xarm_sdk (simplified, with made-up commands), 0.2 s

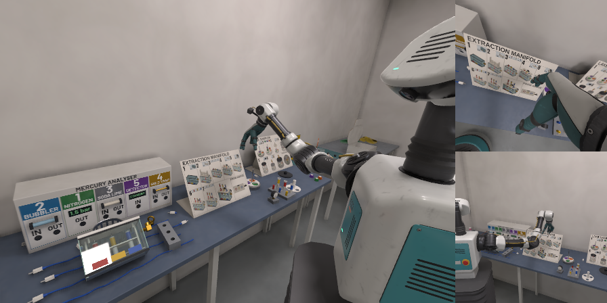R 437 -632 352, -4 36 -93, 74 -61 -26, 96, tips 15 -12 123, 24 106 124, 6 106 125, -10 40 66, -21 39 60. Base. Camera 186 398 685, 32 -89 -33, -93 -36 7
arm.set_servo_cartesian([436.7, -632.3, 351.6, -164.2, -14.2, 46.6])
arm.set_gripper_position(850)
arm.move_thumb(15.0, -12.3, 123.0)
arm.move_index(23.9, 105.9, 124.1)
arm.move_middle(6.3, 106.3, 125.1)
arm.move_ring(-9.9, 39.8, 65.9)
arm.move_little(-21.0, 38.7, 59.6)
base.move(0.0, 0.0, 0.0)

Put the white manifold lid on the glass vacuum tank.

arm.set_servo_cartesian([438.2, -632.3, 351.2, -164.3, -14.1, 46.6])
arm.move_thumb(15.1, -12.0, 122.5)
arm.move_index(23.8, 105.7, 123.9)
arm.move_middle(6.3, 106.2, 124.7)
arm.move_little(-20.7, 38.8, 59.8)
base.move(23.7, 2.4, 5.9)
